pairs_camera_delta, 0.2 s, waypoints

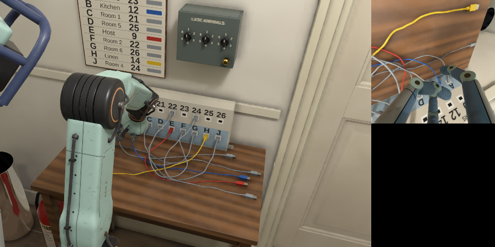R -203 45 1190, -30 49 82, -47 -82 32, 34, tips 0 25 111, 21 12 147, -21 12 147. Base. Camera 843, 6 -82 -57

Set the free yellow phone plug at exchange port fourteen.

position x=-49 y=+19 z=-3 rotation rx=+0.4 ry=-10.4 rz=-6.9 thumb thumb_x=+0 thumb_y=+0 thumb_z=+0 index index_x=+0 index_y=+0 index_z=+0 middle middle_x=+0 middle_y=+0 middle_z=+0 | base forward=+0 left=+0 turn_left=+0.0
